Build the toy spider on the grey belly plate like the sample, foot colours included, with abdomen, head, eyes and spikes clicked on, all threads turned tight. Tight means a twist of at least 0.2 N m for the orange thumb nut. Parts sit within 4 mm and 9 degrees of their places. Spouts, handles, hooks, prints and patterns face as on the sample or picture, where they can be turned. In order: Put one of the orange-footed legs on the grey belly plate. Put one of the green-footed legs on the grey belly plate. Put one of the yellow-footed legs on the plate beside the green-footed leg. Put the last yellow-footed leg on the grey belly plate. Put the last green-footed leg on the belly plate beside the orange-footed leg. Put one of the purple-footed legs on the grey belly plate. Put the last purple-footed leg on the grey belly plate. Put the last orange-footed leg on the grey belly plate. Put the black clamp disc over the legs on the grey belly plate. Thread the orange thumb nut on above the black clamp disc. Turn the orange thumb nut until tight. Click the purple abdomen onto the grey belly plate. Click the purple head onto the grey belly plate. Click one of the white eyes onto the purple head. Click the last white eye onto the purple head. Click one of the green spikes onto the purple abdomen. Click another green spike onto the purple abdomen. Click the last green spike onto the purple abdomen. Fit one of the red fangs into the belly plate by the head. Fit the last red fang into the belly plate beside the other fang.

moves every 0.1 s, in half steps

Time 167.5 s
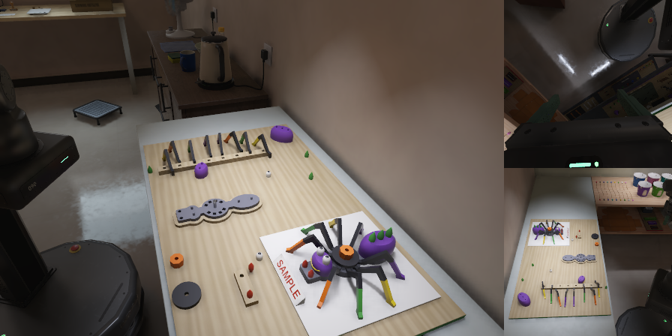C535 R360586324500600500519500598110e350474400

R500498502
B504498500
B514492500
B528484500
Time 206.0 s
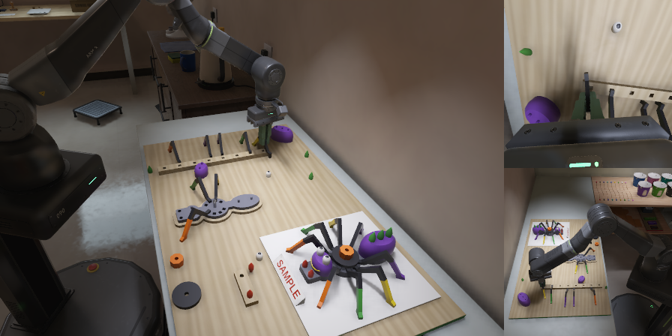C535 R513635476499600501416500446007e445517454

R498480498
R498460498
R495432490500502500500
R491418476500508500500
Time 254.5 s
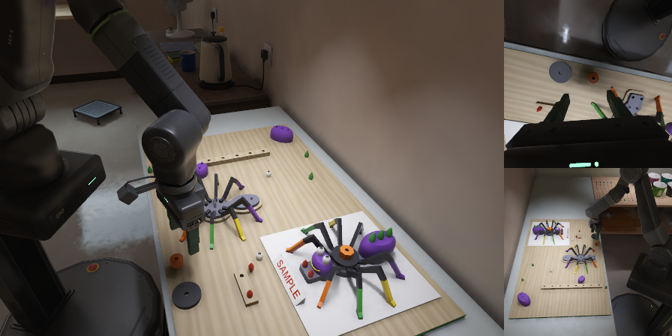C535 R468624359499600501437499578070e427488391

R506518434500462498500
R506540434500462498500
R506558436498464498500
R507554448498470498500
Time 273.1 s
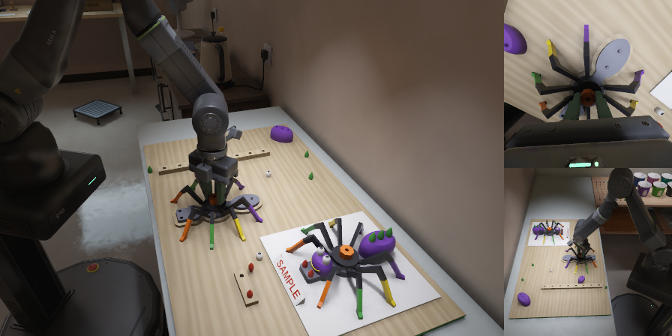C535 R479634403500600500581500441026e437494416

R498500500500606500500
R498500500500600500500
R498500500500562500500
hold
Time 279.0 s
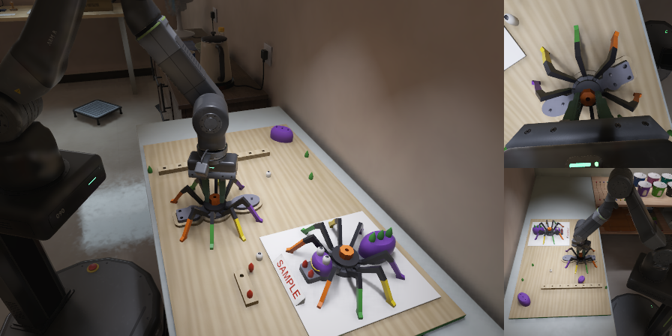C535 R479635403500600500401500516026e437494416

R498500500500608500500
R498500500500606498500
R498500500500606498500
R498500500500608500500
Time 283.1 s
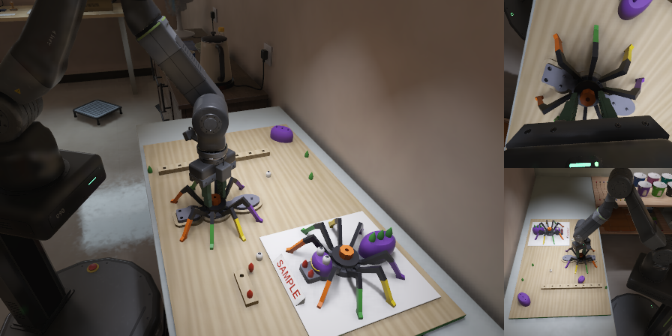C535 R479635403500600500556500583037e437495416

R498498500500398500500
R498498500500398500500
R498500500500398500500
R498500500500398500500
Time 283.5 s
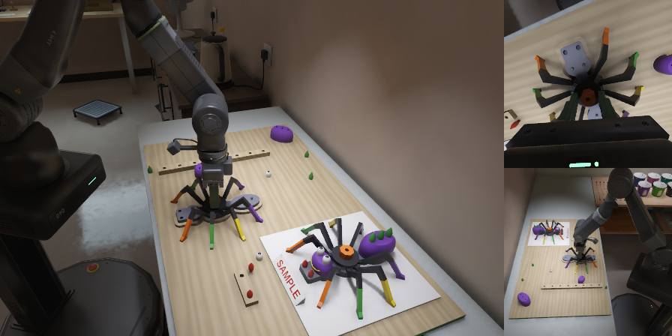C535 R479635403500600500481500598037e437495416

R498498500500398500500
R498498500500398500500
R498500498500398500500
R498500498500398500500
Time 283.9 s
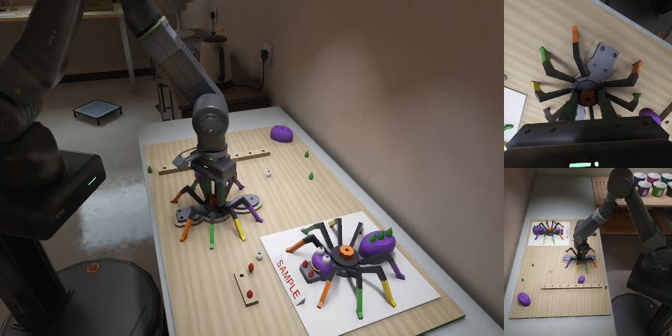C535 R479635403500600500417500556037e437495416

R498498500500398498500
R498498500500398498500
R498498500500398500500
R500498500500398500500
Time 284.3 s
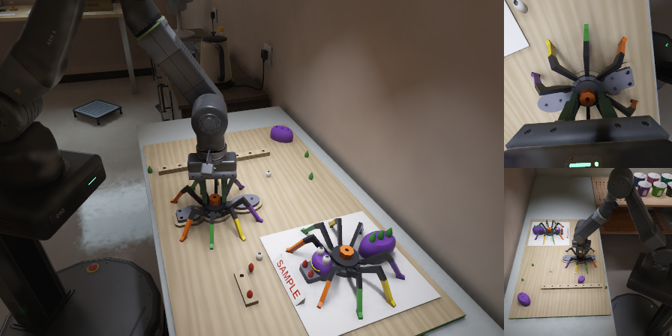C535 R479635403500600500402500481037e437494416

R500500500500398500500
R498500498500398500500
R498498498500404500500
R498498500500442500500
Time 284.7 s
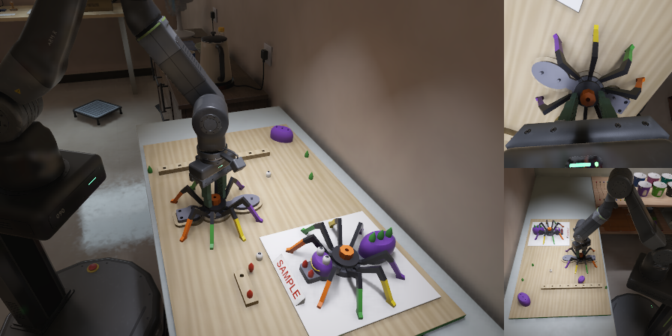C535 R479635403500600500442500418037e437495416

R498498500500480500500
hold
R498498500500500500463
hold
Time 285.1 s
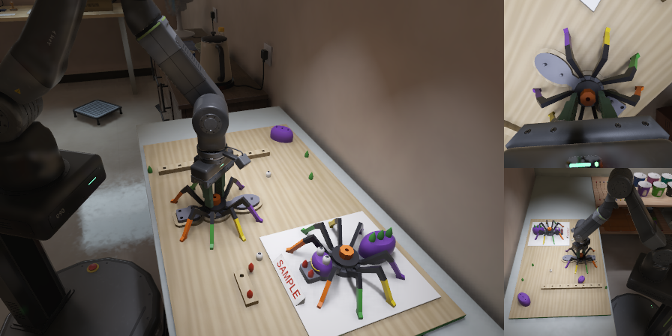C535 R479635403500600500450500413037e437495416

hold
hold
hold
hold
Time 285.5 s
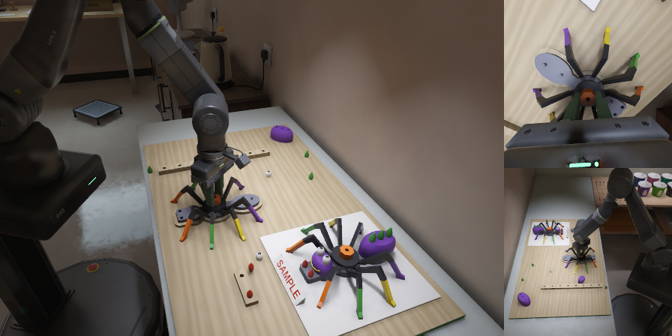C535 R479635403500600500450500413026e437495416

R498500500500504498500
R498500500500518498500
R498502500500536500500
R498502498500566500500
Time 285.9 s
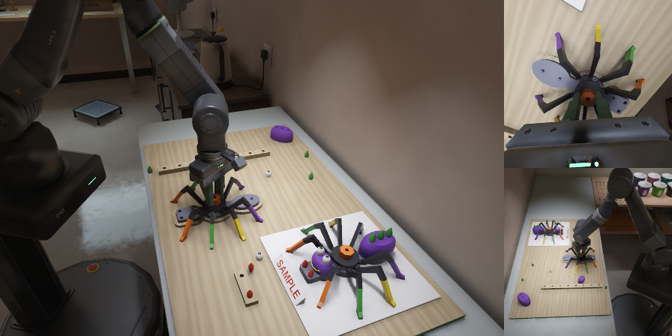C535 R479635404500600500433500426026e437495416

R498502498500594498500
R498502500500606498500
R498502500500608500500
R498502500500608500500
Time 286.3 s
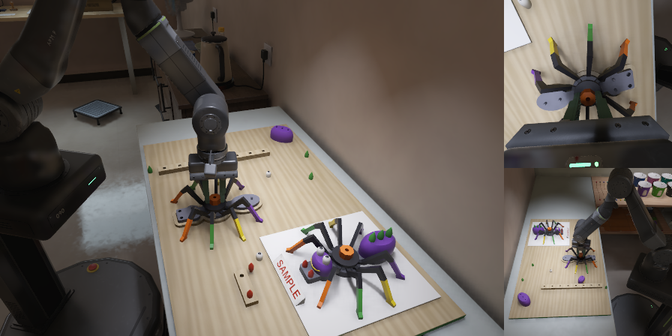C535 R479635404500600500400500496026e437495416

R498502500498608500500
R498502498500608500500
R498502498500608500500
R498502500498608500500
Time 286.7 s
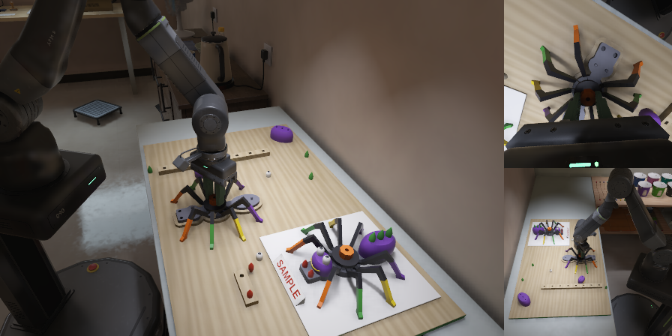C535 R479635403500600500429500571026e437495416

R498502500500608500500
R498502500500608500500
R498500500500608500500
R498500500500608500500
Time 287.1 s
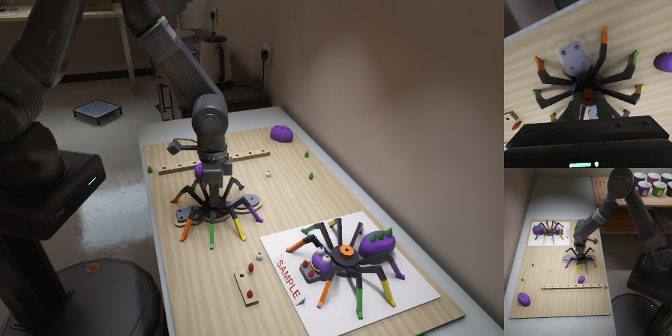C535 R479635403500600500504500600026e437495416

R498500500500608500500
R498500500500606500500
R498500500500606500500
R498500500500608500500
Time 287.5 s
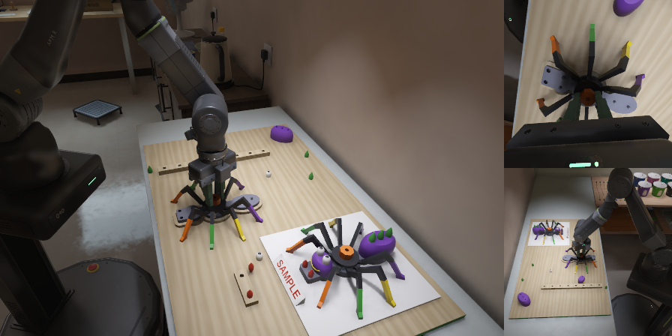C535 R479635403500600500576500565026e437495416

R498500500500608500500
R498500500500606500500
R498500500500606500500
R498500500500608500500
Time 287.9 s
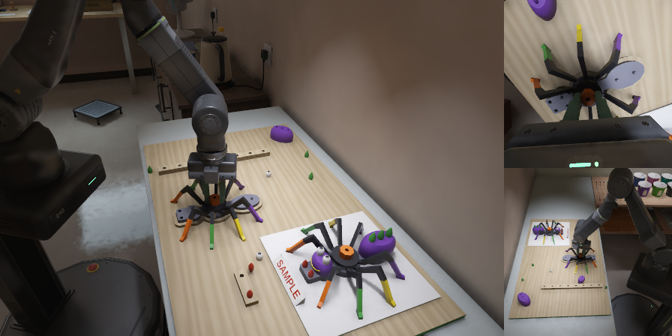C535 R479635403500600500599500489026e437495416

R498500500500608500500
R498500500500606500500
R498500500500606500500
R498500500500608500500
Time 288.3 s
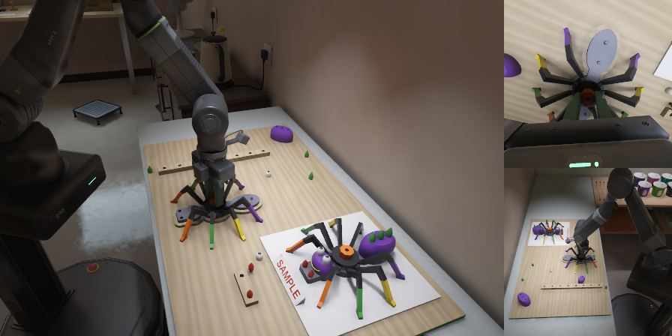C535 R479635403500600500560500420026e437495416

R498500500500600500500
R498500500500562500500
hold
hold
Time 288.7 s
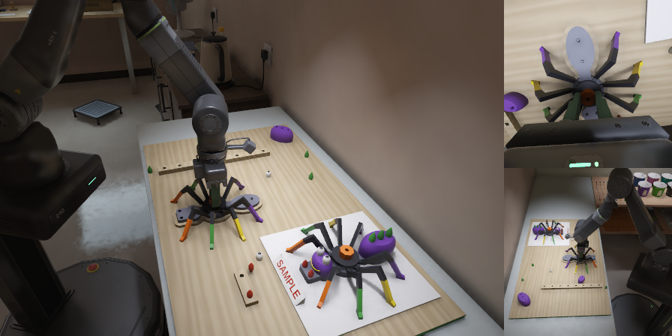C535 R479635403500600500526500403026e437495416

R498500500500500500500
R498500500500500500511
hold
hold
hold
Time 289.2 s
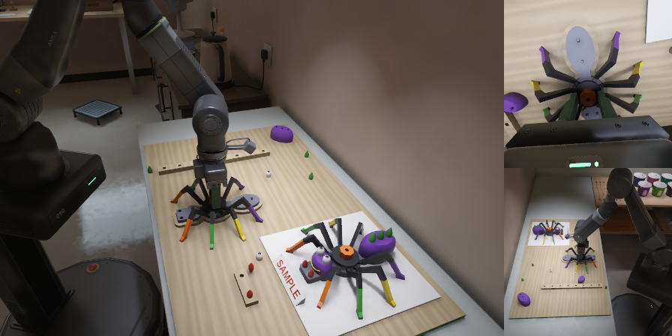C535 R479635403500600500526500403037e437495416

R498498500500494498500
R498498500500458500500
R498498500500418500500
R500498500500400500500
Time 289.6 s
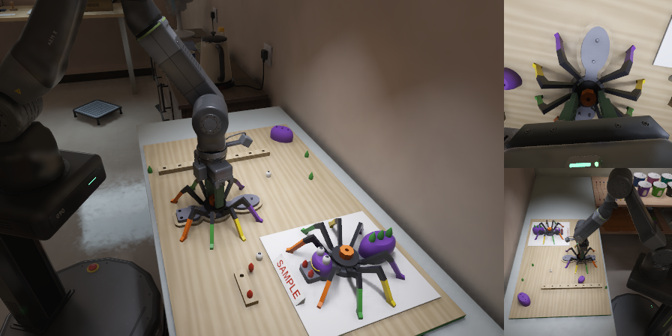C535 R479635404500600500563500422037e437495416

R498498498500398500500
R498500498500398500500
R498500500500398500500
R498498500500398500500
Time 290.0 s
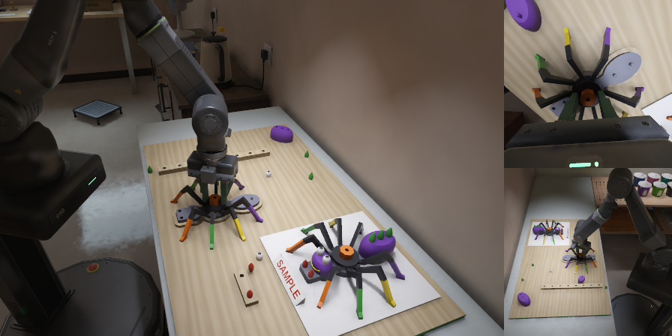C535 R479635403500600500599500490037e437495416

R498498500500398500500
R498498500500398500500
R498500500500398500500
R498500500500398500500
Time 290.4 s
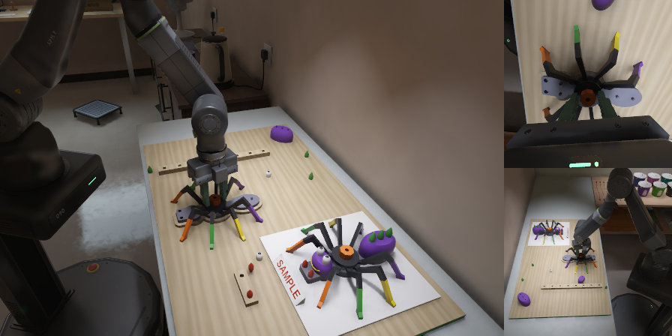C535 R479635404500600500578500563037e437495416

R498498498500398500500
R498498498500398500500
R498498500500398500500
R498500500498398500500
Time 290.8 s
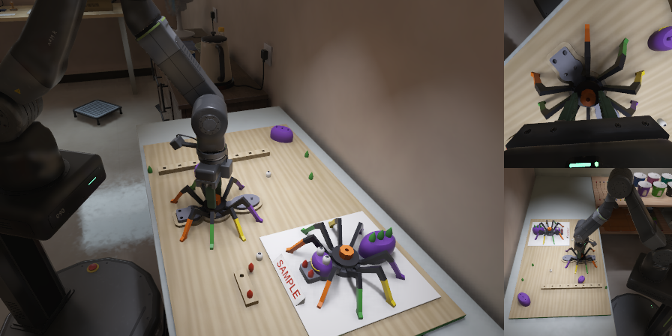C535 R479635403500600500510500599037e437495416

R500500500498398500500
R498498500500398500500
R498498500500398500500
R498498498500398500500
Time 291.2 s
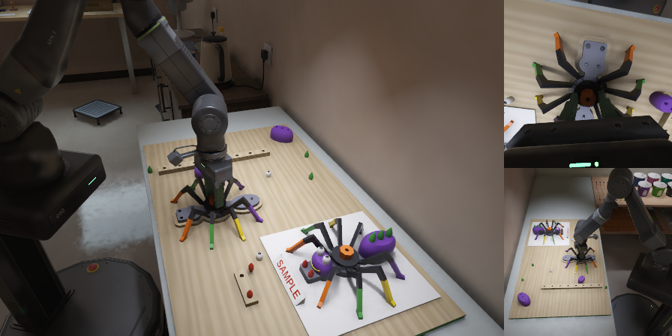C535 R479635403500600500445500583037e437495416

R498500500500398500500
R498500500500398500500
R498498500500398500500
R498498498500398500500
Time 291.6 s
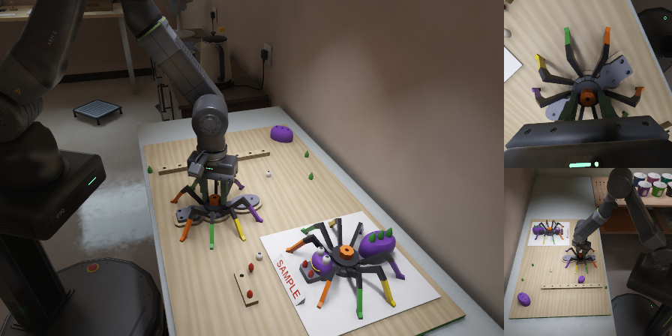C535 R479635404500600500402500520037e437495416

R498498498500398500500
R498498500500398500500
R498498500500398500500
R498500500500398500500
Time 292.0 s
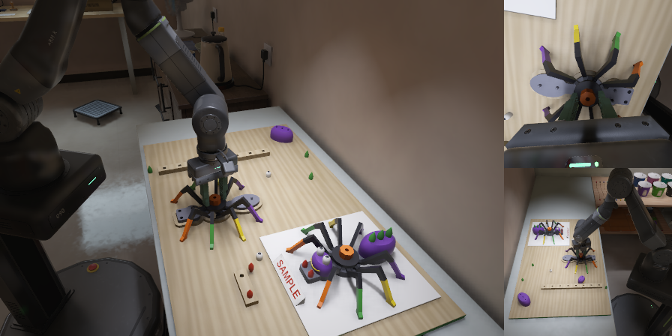C535 R479635403500600500422500437037e437495416

R500500500500404498500
R500498500500440498500
hold
R498500500500498500500
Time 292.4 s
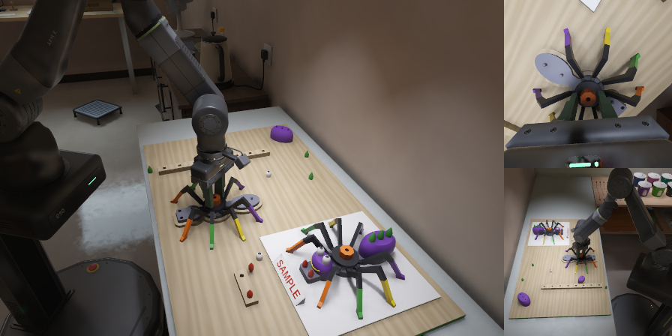C535 R479635403500600500450500413037e437495416

R498500500500500500463
hold
hold
hold
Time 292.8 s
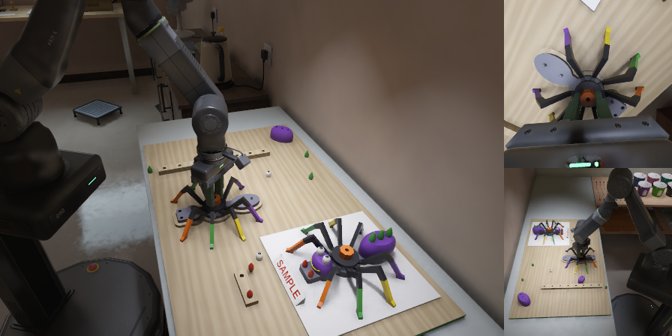C535 R479635404500600500450500413026e437495416

R498498500500504500500
R498500498500518500500
R498500498500536500500
R498500500500566500500
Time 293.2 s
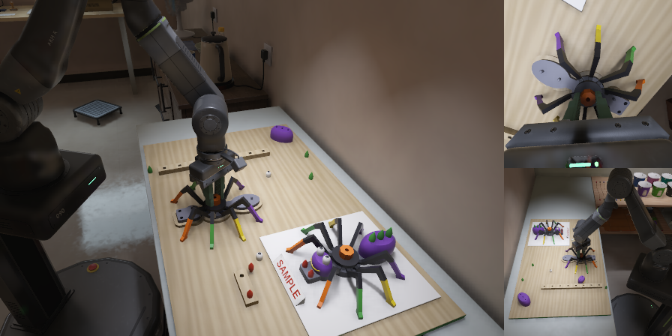C535 R479635403500600500433500426026e437495416

R498500500500594500500
R498500500500604500500
R498500500500606500500
R498500500500608500500
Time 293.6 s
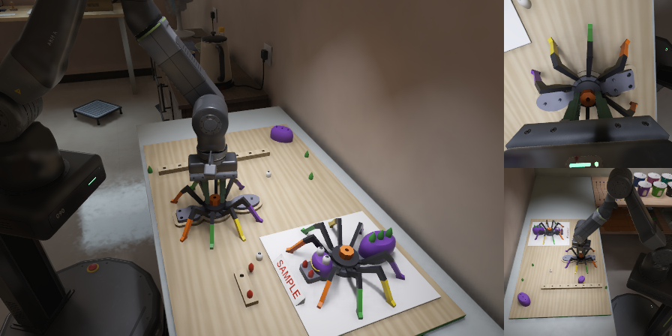C535 R479635403500600500400500496026e437495416

R498500500500608500500
R498500500500606500500
R498500500500606500500
R498500500500608500500
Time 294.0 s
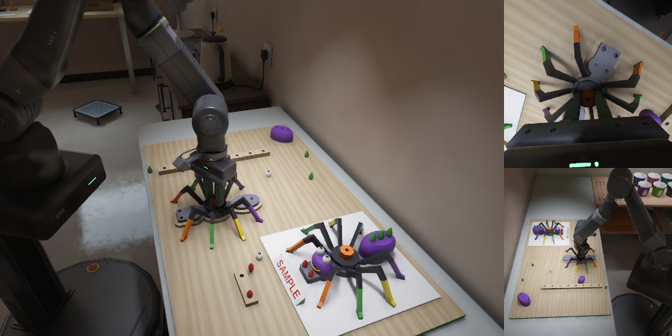C535 R479635403500600500429500570026e437495416

R498500500500608500500
R498500500500608500500
R498500500500606500500
R498500500500606500500
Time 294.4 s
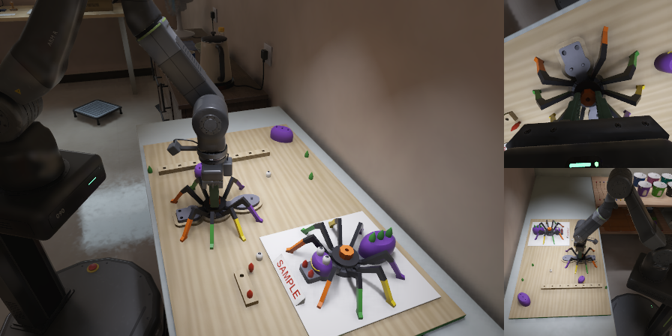C535 R479635403500600500503500600026e437495416

R498500500500608500500
R498500500500608500500
R498500500500608500500
R498500500500608500500
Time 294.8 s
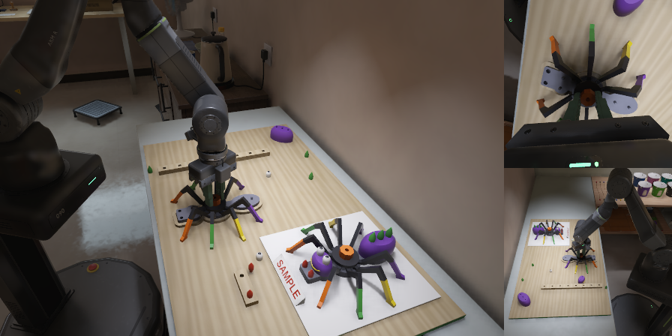C535 R479635403500600500576500565026e437495416

R498500500500606500500
R498500500500606500500
R498498500500608500500
R498498500500608500500
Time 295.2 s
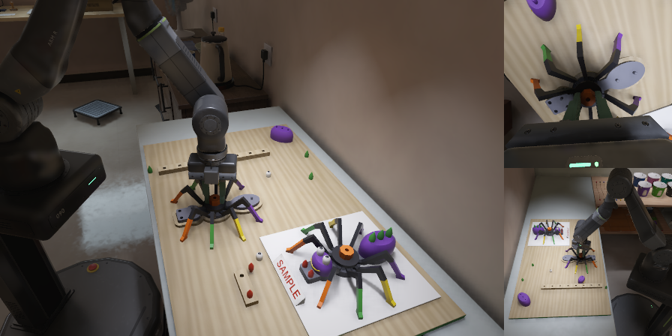C535 R479635403500600500599500489026e437495416

R498498500500606500500
R498498500500606500500
R498498500500608500500
R498498500500608500500
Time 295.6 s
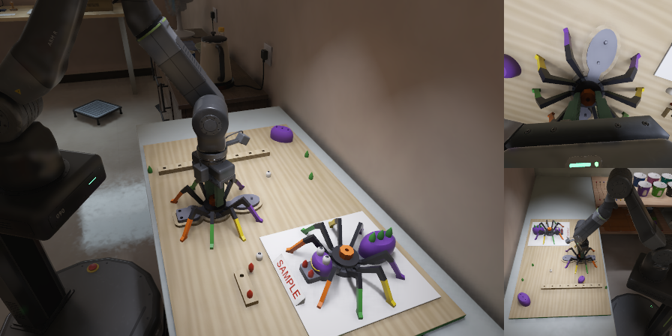C535 R479635403500600500559500420026e437495416

R498498500500600500500
R498498500500562500500
hold
hold
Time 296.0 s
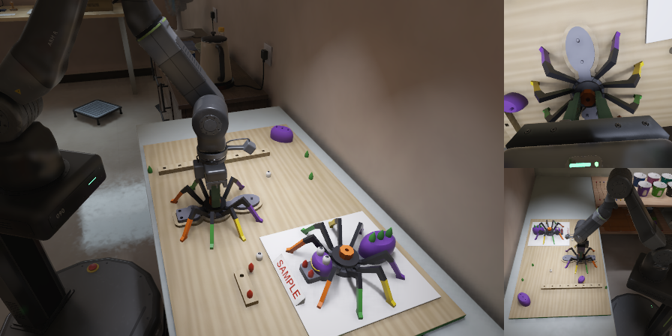C535 R479635403500600500526500403026e437495416

R498498500500500500500
hold
R498498500500500500511
hold
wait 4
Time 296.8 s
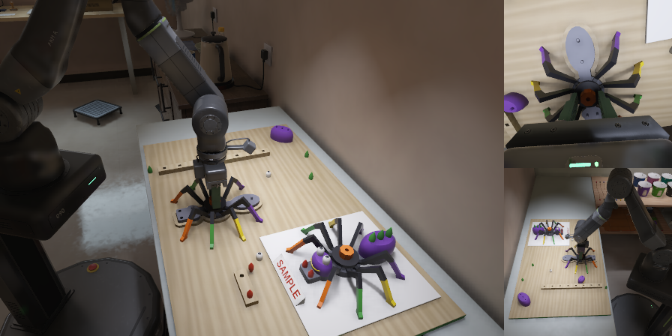C535 R479635404500600500526500403037e437495416

R498500498500492500500
R498500498500456500500
R498498500500418500500
R498498500500402500500
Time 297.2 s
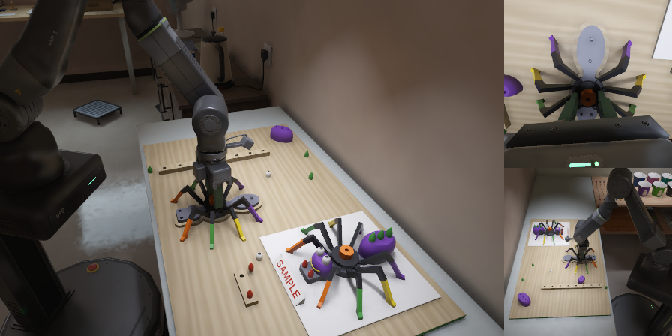C535 R479635403500600500556500417037e437495416

R498498500500398500500
R498500500500398500500
R498500500500398500500
R498498498500398500500
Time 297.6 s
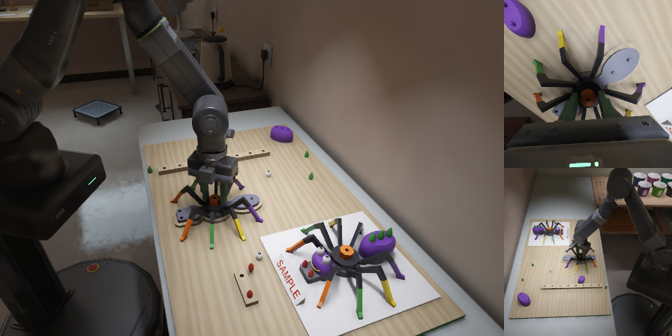C535 R479635404500600500598500480037e437495416

R498498498500398500500
R498498500500398500500
R498498500500398500500
R498498500500398500500
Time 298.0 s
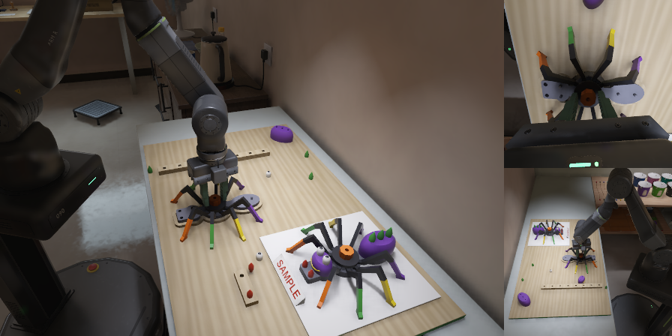C535 R479635403500600500583500555037e437495416

R498500500500398500500
R500500500500398500500
R500498500500398500500
R498498498500398500500
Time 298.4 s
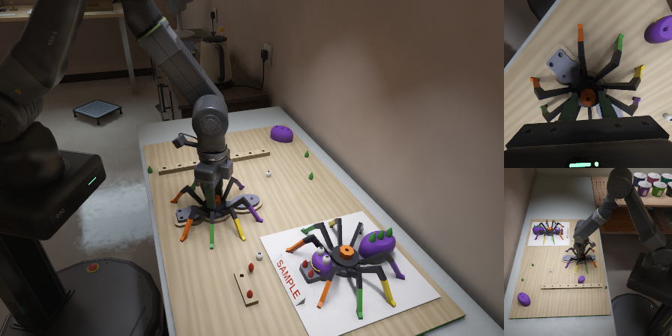C535 R479635404500600500529500596037e437495416

R498498498500406500500
R498500500500442500500
R498500500500480500500
hold
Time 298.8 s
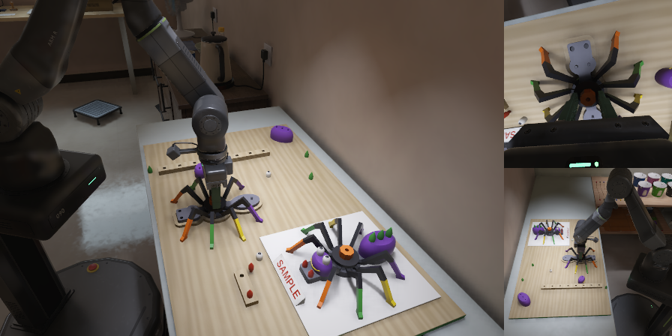C535 R479635403500600500474500597037e437495416

R498498500500500500493
hold
hold
hold
R498498498500500500493
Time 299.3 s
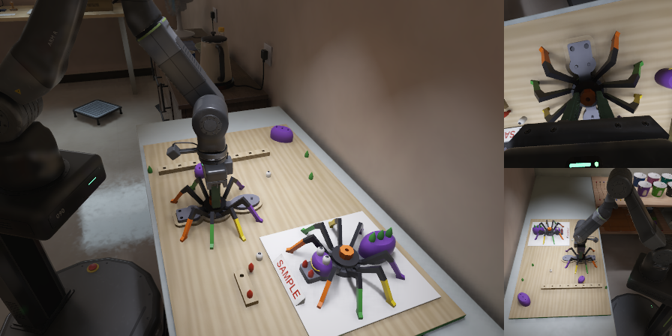C535 R479635404500600500474500597030e437495416

hold
R498498500500500500493
hold
R498498500500504500500
R498498500500516500500
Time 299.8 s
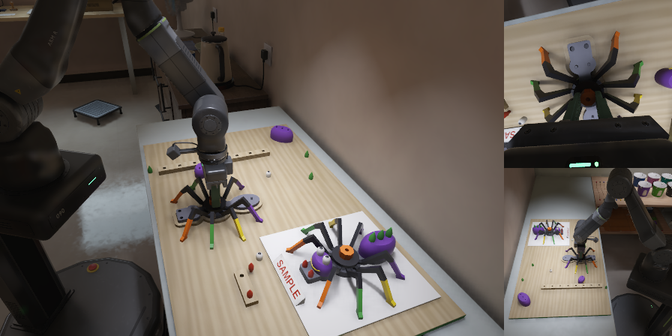C535 R479635403500600500475500597027e437495416

R498498500500534500500
R498498500500560500500
R498498500500582500500
R498498500500592500500
